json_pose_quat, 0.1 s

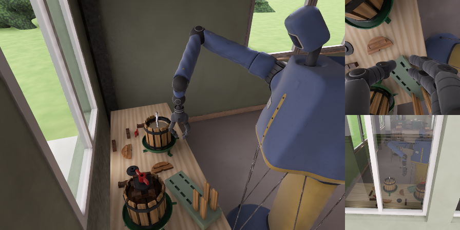R 626 -105 306, -1 0 -100, -100 -10 1, 25, tips 0 -24 176, 15 23 178, -15 23 178. Base. Camera 471 882 1095, 17 -83 -54, -98 -18 -4
{"arm": {"position": [0.626, -0.105, 0.306], "rotation": [0.002, 0.740, -0.673, -0.006], "gripper": 0.025, "thumb": [0.000, -0.024, 0.176], "index": [0.015, 0.023, 0.178], "middle": [-0.015, 0.023, 0.178]}, "base": [0.000, 0.000, 0.000]}

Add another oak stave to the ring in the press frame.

{"arm": {"position": [0.595, -0.061, 0.299], "rotation": [0.004, 0.777, -0.629, -0.010], "middle": [-0.015, 0.022, 0.178]}}
